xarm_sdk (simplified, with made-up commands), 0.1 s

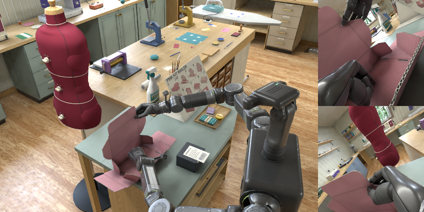R 635 -295 1046, 46 83 -32, 88 -48 1, 0, tips 17 48 119, 21 59 124, 4 61 124, -12 62 122, -28 73 109. L 589 -190 854, 24 -28 -93, -61 70 -37, 0, tips 21 -44 80, 17 -50 125, 6 -43 74, -10 -40 67, -22 -38 60. Base. Camera 135 729 1920, 28 -77 -58, -95 -33 -2
right.set_servo_cartesian([634.9, -295.4, 1046.4, 178.7, -71.3, 62.5])
right.set_gripper_position(0)
right.move_thumb(17.3, 48.4, 119.1)
right.move_index(21.2, 59.4, 123.8)
right.move_middle(4.4, 61.0, 123.8)
right.move_ring(-12.2, 61.9, 121.7)
right.move_little(-27.5, 73.4, 109.4)
left.set_servo_cartesian([588.9, -189.9, 853.9, -158.1, -0.2, -139.0])
left.set_gripper_position(0)
left.move_thumb(20.8, -43.9, 80.2)
left.move_index(16.8, -50.2, 125.1)
left.move_middle(6.1, -43.1, 74.4)
left.move_ring(-10.2, -40.3, 66.5)
left.move_little(-22.4, -38.4, 60.2)
base.move(0.0, 0.0, 0.0)

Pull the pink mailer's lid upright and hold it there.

right.set_servo_cartesian([629.9, -295.1, 1029.6, 180.3, -68.7, 61.0])
right.move_thumb(19.0, 68.0, 108.2)
right.move_index(20.0, 41.2, 116.7)
right.move_middle(4.5, 54.9, 121.3)
right.move_ring(-12.0, 57.3, 119.9)
right.move_little(-27.7, 72.6, 109.4)
left.set_servo_cartesian([588.0, -189.3, 845.5, -158.9, -0.2, -138.9])
left.move_thumb(20.6, -44.6, 80.3)
left.move_index(14.8, -51.4, 125.2)
left.move_middle(6.1, -43.0, 74.4)
left.move_ring(-10.3, -40.3, 66.5)
left.move_little(-22.4, -38.4, 60.1)
